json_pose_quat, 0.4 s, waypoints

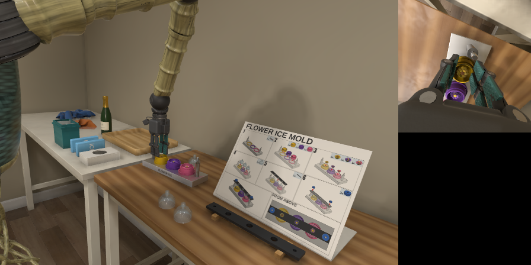R 718 -113 79, 1 0 -100, 98 -22 1, 36. Base. Camera -172 -769 451, 86 44 -25, 47 -88 6
{"arm": {"position": [0.718, -0.113, 0.079], "rotation": [0.002, 0.780, 0.625, 0.003], "gripper": 0.036}, "base": [0.000, 0.000, 0.000]}

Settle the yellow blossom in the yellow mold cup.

{"arm": {"position": [0.718, -0.113, 0.078], "gripper": 0.062}}
